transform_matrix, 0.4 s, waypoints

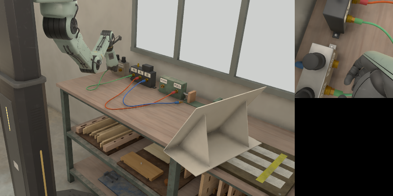R 701 440 79, 38 68 -63, -10 -64 -76, 13, tips 23 34 129, 23 80 130, 8 52 89, -14 48 80. Base. Camera -524 -1090 694, 66 63 -40, 70 -71 5
matrix: 0.922 -0.098 0.375 0.701 -0.347 -0.642 0.684 0.440 0.174 -0.761 -0.625 0.079; gripper: 0.013; thumb: 0.023 0.034 0.129; index: 0.023 0.080 0.130; middle: 0.008 0.052 0.089; ring: -0.014 0.048 0.080
base: 0.000 0.000 0.000

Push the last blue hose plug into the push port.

matrix: 0.931 -0.057 0.359 0.680 -0.294 -0.700 0.651 0.377 0.214 -0.712 -0.669 0.092; thumb: 0.022 0.033 0.129; middle: 0.007 0.053 0.089; ring: -0.014 0.048 0.081
base: 0.001 0.000 -0.001
